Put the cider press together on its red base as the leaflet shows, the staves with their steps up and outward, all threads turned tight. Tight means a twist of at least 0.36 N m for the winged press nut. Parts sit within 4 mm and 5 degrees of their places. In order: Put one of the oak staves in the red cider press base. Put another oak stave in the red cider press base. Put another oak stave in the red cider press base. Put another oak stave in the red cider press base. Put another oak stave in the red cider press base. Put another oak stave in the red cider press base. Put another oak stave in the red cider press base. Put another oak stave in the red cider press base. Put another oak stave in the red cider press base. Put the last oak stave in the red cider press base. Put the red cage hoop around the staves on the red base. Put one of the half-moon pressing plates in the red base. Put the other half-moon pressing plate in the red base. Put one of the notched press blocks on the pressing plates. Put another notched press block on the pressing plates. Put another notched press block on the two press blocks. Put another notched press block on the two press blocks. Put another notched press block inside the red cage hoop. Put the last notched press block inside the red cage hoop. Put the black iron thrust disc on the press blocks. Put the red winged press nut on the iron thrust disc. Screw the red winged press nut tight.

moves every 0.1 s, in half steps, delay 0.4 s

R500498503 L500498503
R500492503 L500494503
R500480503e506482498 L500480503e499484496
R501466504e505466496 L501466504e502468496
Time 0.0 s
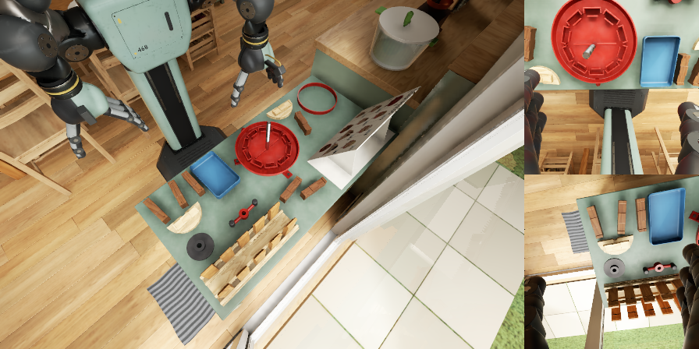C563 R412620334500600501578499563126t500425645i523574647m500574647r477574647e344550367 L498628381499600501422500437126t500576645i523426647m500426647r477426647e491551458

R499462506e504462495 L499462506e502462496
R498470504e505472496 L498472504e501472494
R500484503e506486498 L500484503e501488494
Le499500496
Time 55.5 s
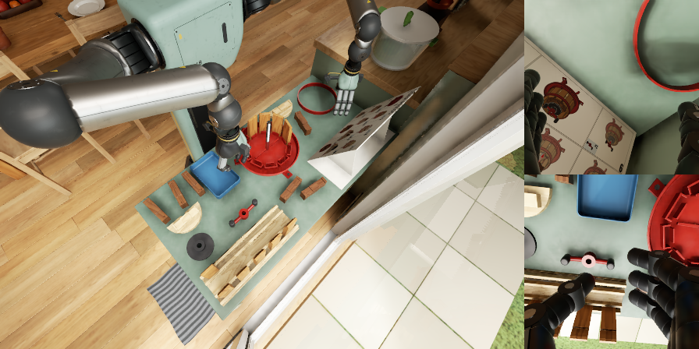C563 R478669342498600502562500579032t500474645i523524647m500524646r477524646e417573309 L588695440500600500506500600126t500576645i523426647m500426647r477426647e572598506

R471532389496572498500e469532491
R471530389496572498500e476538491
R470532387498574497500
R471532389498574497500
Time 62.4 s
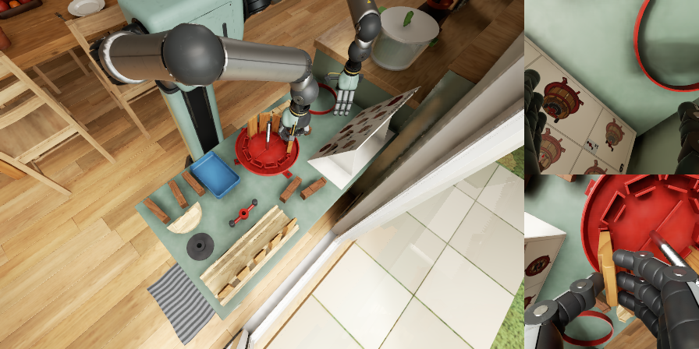C563 R529679382497599513401495516007t500486645i523510646m500511646r477511646e471570341 L588695440500600500506500600126t500576645i523426647m500426647r477426647e572598506

R498508501
R497508499
R497506495
R496504498497500499500
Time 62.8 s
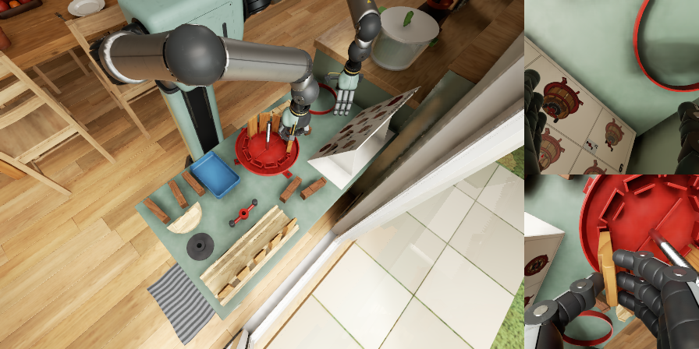C563 R529680382496599513402494517007t500486645i523510646m500511646r477511646e472571341 L588695440500600500506500600126t500576645i523426647m500426647r477426647e572598506

R497502502496500500500
R497502507494500501500
R499500505494500501500
R500500507494500501500
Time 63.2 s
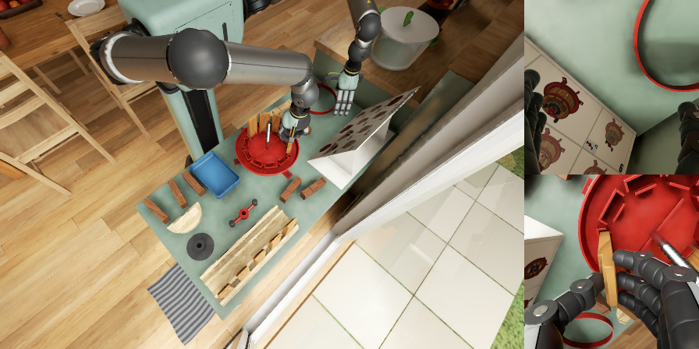C563 R529682382496599514402494517007t500486645i523510646m500511646r477511646e472572341 L588695440500600500506500600126t500576645i523426647m500426647r477426647e572598506

R498500508494500501500e513494525
R498502508493500500500
R498502508493500500500
R498504508496500500500
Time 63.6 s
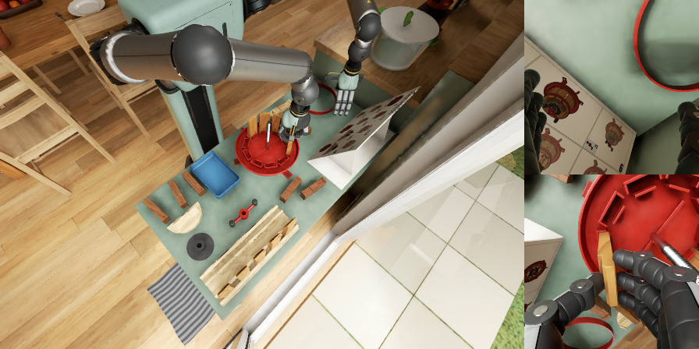C563 R529683383495599510402493517007t500486645i523510646m500511646r477511646e474572344 L588695440500600500506500600126t500576645i523426647m500426647r477426647e572598506

R497506507496500500500
R498508504496500500500
R498508504
R498510504
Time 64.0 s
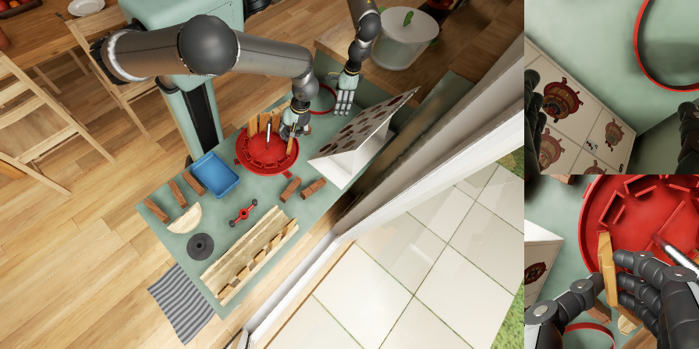C563 R530683384494600504402494518007t500486645i523510646m500511646r477511646e476571348 L588695440500600500506500600126t500576645i523426647m500426647r477426647e572598506

R498510501
R497508499
R497506499
R496508500
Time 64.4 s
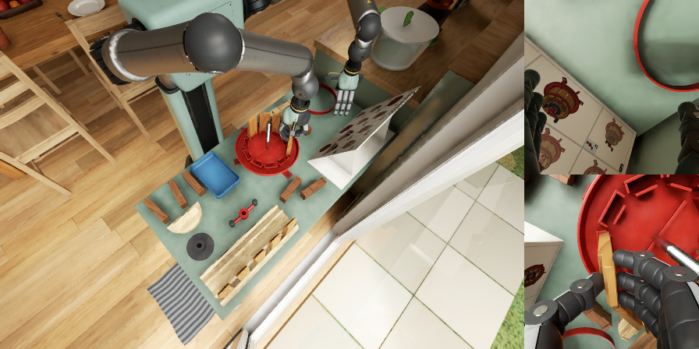C563 R530685385494600502402494518007t500486645i523510646m500511646r477511646e478572351 L588695440500600500506500600126t500576645i523426647m500426647r477426647e572598506

R498498501
hold
hold
R496496500
